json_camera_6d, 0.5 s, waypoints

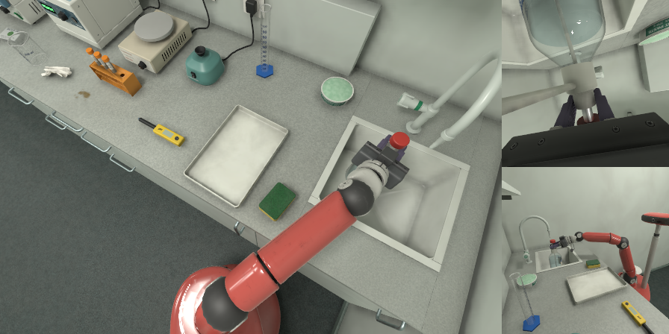R 369 -58 638, 67 -55 50, -73 -62 29, 32. Camera 1560, -4 -39 -92
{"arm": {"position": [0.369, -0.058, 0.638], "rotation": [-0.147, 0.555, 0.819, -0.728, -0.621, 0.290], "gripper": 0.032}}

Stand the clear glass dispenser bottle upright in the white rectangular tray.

{"arm": {"position": [0.329, -0.111, 0.535], "rotation": [-0.127, 0.551, 0.825, -0.736, -0.610, 0.294], "gripper": 0.000}}
